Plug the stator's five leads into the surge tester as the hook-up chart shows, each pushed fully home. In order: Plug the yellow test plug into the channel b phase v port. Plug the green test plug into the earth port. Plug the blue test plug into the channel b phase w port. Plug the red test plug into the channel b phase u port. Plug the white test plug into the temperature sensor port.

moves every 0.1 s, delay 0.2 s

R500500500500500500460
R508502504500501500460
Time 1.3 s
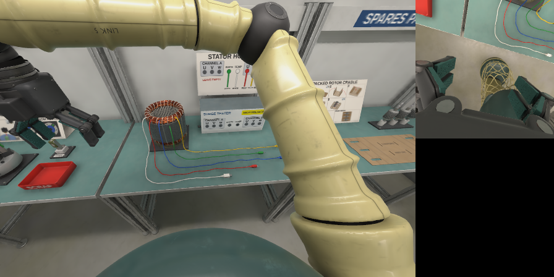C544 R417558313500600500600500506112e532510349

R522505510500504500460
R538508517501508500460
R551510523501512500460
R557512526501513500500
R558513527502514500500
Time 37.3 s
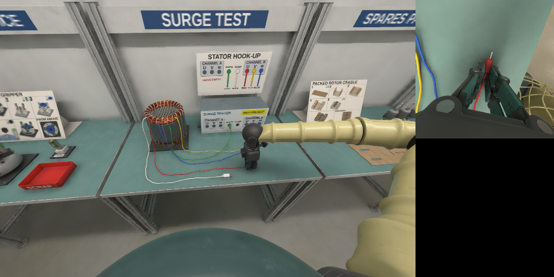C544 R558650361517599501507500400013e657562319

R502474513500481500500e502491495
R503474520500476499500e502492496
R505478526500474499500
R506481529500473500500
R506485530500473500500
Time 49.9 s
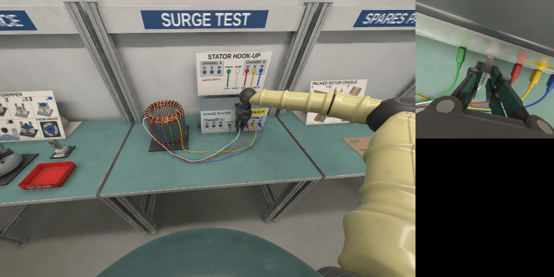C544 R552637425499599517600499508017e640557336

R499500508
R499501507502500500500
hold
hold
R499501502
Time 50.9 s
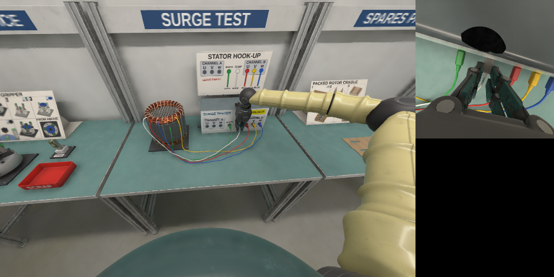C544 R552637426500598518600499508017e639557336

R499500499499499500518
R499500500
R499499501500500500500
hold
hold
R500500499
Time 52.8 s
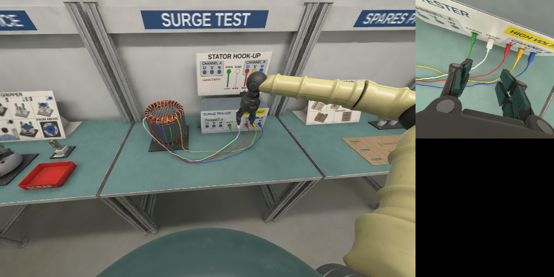C544 R553611410499598519600499508060e648547325

R500471487
R499481492
R499491496
hold
hold
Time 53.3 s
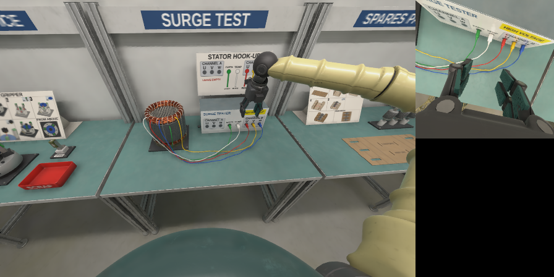C544 R554593402499598518600499508060e651540319

hold
hold
hold
hold
hold
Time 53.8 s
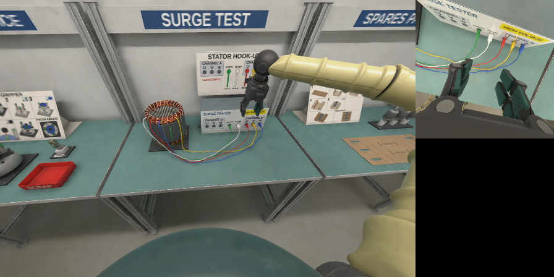C544 R554592401499598518600499508060e651539319

hold
hold
hold
hold
hold
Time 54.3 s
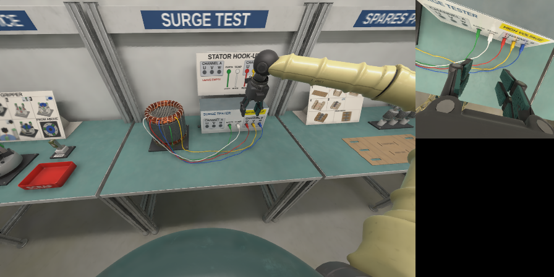C544 R554592401499598518600499508060e651539319

done
